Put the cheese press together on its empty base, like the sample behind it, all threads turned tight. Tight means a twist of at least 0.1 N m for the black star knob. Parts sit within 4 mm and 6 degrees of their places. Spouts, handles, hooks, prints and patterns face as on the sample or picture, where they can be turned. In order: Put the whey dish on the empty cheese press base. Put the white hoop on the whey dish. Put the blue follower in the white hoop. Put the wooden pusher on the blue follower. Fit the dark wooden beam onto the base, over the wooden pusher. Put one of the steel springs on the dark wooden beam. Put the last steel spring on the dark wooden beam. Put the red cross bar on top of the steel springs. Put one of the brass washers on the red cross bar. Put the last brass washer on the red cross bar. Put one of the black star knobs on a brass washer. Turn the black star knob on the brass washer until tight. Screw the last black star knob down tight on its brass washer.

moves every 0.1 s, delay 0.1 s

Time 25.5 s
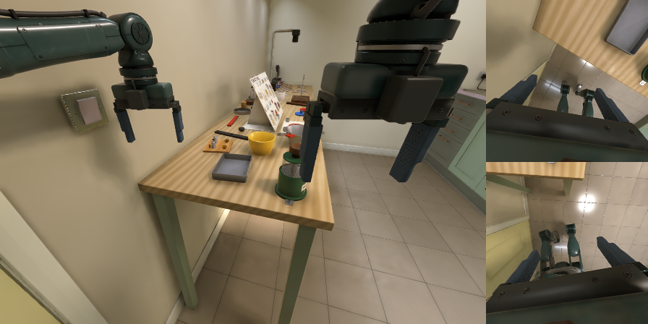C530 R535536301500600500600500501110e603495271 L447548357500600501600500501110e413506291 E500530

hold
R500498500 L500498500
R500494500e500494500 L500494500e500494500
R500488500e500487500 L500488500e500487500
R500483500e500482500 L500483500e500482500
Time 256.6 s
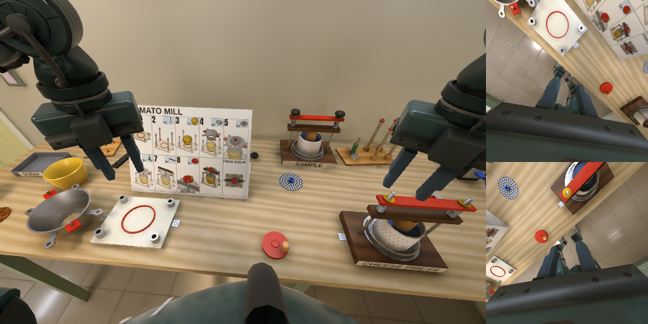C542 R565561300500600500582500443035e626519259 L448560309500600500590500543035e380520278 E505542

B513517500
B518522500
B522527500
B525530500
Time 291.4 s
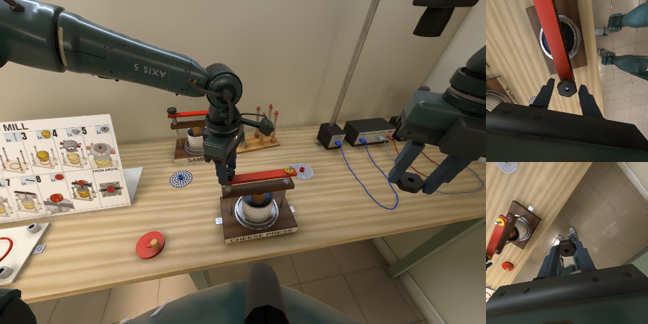C542 R565557300500600500587499451034e626519259 L491586332500600501469500405046e425505304 E505542

L500499500
hold
hold
hold
L500499500500504500500
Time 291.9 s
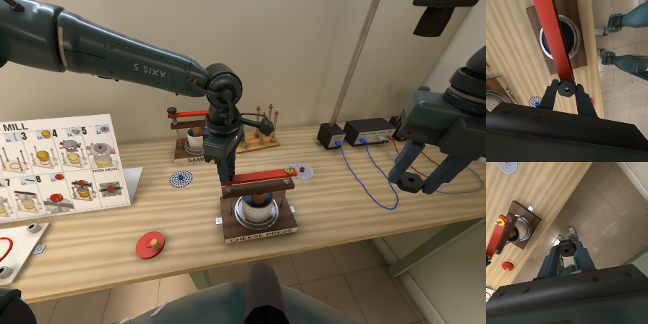C542 R565557300500600500587499451034e626519259 L491586331500600500470500405033e425505304 E505542

L500499500500522500500
L500499500500541500500
L500499500500550500500
L500499500500551500500
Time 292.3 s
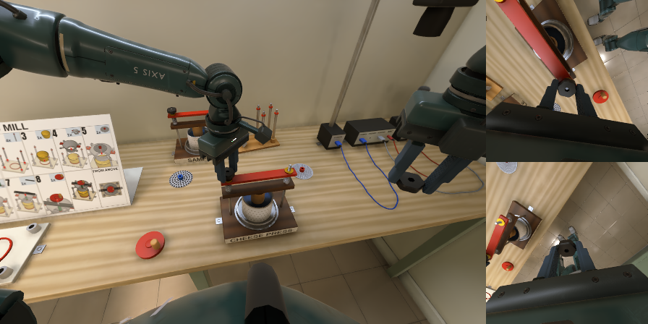C542 R565557300500600500587499451034e626519259 L491586331500600501426500433033e423509305 E505542

L500499500500551500500
L500499500500552500500
L500499499500552500500e497507502
L500499499500551500500
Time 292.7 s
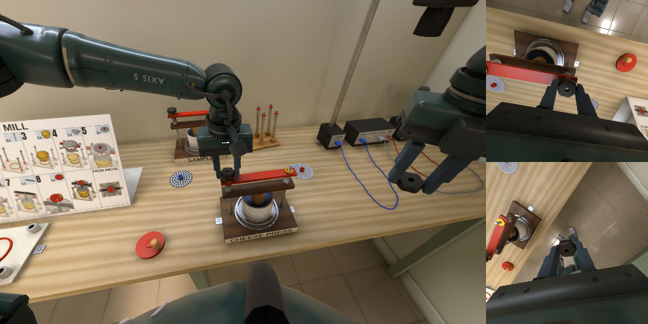C542 R565557300500600500587499451034e626519259 L491586331500600501400500504033e422513307 E505542

L500499499500552500500
L500499499499552500500
L500499499499551500500e498506501
L500499500500551500500
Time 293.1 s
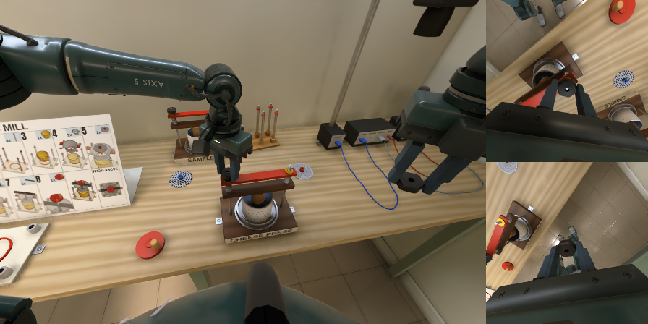C542 R565557300500600500587499451034e626519259 L491585331500600500432500574033e421517308 E505542

L500499500500552500500
L499499500500552500500
L499499500500552500500
L499499500499551500500e499504501
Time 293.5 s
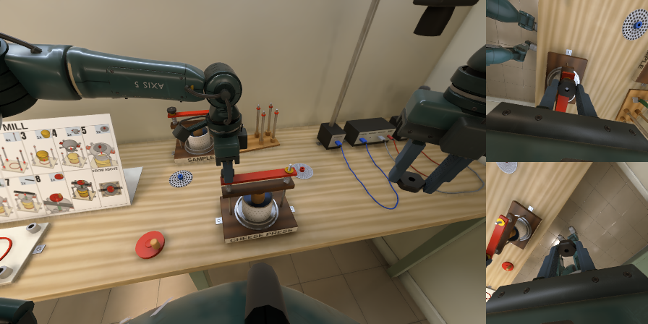C542 R565557300500600500587500451034e626519259 L491585331500600501495499600033e420519308 E505542

L499499500499551500500
L499499500500552500500
L499499500500552500500
L499499500500551500500
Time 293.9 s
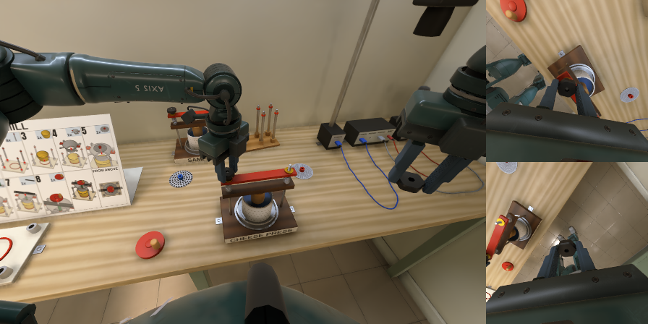C542 R565557300500600500587500451034e626519259 L491586331500600500574500568033e419523309 E505542

L499499500500551500500e501503501
L500499500500552501500
L500499500500552500500
L500499500500552500500
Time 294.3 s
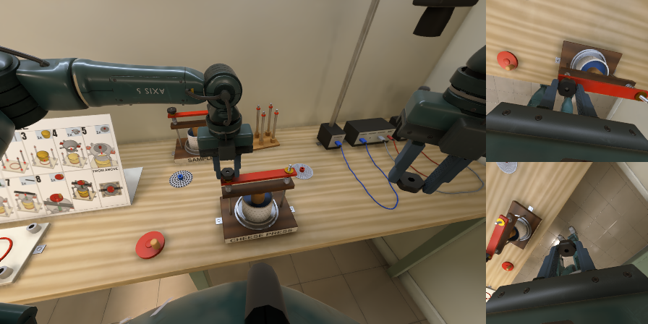C542 R565557300500600500587499451034e626519259 L491586331500600500600500496033e419526309 E505542

L500499500500551501500
L500499500500548500500e500501500
L500499500500530500500
hold
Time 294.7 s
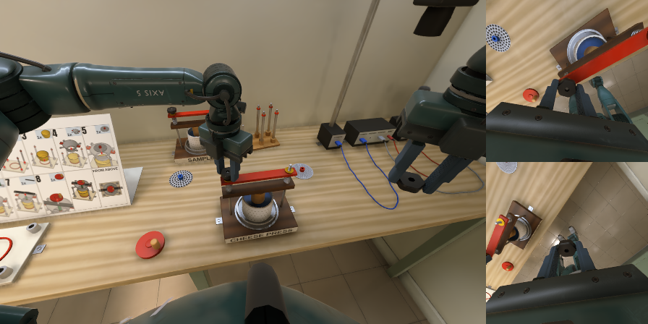C542 R565557300500600500587499451034e626519259 L491585331500600501577501437033e419527310 E505542

hold
L500499500500500500500
hold
L500499500500500500514
hold
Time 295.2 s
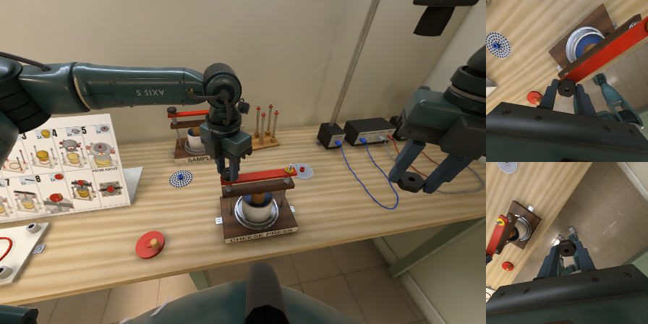C542 R565557300500600500587499451034e626519259 L491585331500600501576501436038e419527310 E505542

hold
L500500500
L500500501500497500500
L500500500500478500500
